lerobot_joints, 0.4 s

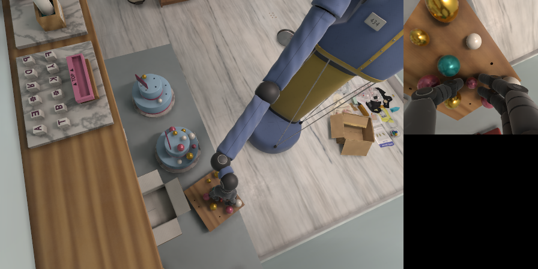R joints 42 1 -1 52 -57 -78 -57, 1003 -119 78, 17 16 -97, -42 91 8, 31, tips 0 -27 177, 15 26 178, -15 26 178. Torso joints 935. Base. Camera 1157 -250 1262, -31 -13 -94, -57 82 7
{"j1.pos": 42.0, "j2.pos": 0.7, "j3.pos": -0.9, "j4.pos": 51.6, "j5.pos": -56.6, "j6.pos": -77.7, "j7.pos": -57.1, "grip.pos": 20, "thumb_x.pos": 0.0, "thumb_y.pos": -27.5, "thumb_z.pos": 177.1, "index_x.pos": 15.2, "index_y.pos": 25.8, "index_z.pos": 178.2, "middle_x.pos": -15.2, "middle_y.pos": 25.8, "middle_z.pos": 178.3, "t1.pos": 935.1, "forward.pos": 0.0, "left.pos": 0.0, "turn_left.pos": 0.0}

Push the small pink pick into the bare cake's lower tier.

{"j1.pos": 42.0, "j2.pos": 0.7, "j3.pos": -1.0, "j4.pos": 51.6, "j5.pos": -56.5, "j6.pos": -77.4, "j7.pos": -57.2, "grip.pos": 13, "thumb_x.pos": 0.0, "thumb_y.pos": -21.4, "thumb_z.pos": 177.1, "index_x.pos": 15.2, "index_y.pos": 20.8, "index_z.pos": 178.2, "middle_x.pos": -15.2, "middle_y.pos": 20.8, "middle_z.pos": 178.3, "t1.pos": 935.1, "forward.pos": 0.0, "left.pos": 0.0, "turn_left.pos": 0.0}
